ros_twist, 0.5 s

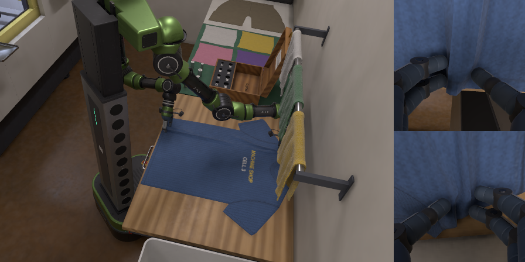R 566 -585 839, 6 -7 -100, 75 66 0, 22, tips 0 -18 145, 12 24 146, -12 17 147. L 153 -127 838, 0 0 -100, -74 -67 0, 26, tips 0 22 145, 12 -21 146, -12 -21 146. Base. Camera -555 -1197 2128, 46 53 -71, 81 -58 9

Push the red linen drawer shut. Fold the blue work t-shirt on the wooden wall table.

right_twist: {linear: {x: 0.001, y: 0.000, z: -0.001}, angular: {x: 0.00, y: 0.00, z: 0.00}}
right_gripper: {position: 0.007}
right_thumb: {thumb_x: 0.000, thumb_y: 0.009, thumb_z: 0.001}
right_index: {index_x: 0.000, index_y: -0.007, index_z: 0.001}
right_middle: {middle_x: 0.000, middle_y: -0.013, middle_z: 0.000}
left_twist: {linear: {x: -0.001, y: 0.001, z: 0.000}, angular: {x: 0.00, y: 0.00, z: 0.00}}
left_gripper: {position: 0.013}
left_thumb: {thumb_x: 0.000, thumb_y: -0.008, thumb_z: 0.000}
left_index: {index_x: 0.000, index_y: 0.010, index_z: 0.000}
left_middle: {middle_x: 0.000, middle_y: 0.010, middle_z: 0.000}
cmd_vel: {linear: {x: 0.000, y: 0.000}, angular: {z: 0.000}}
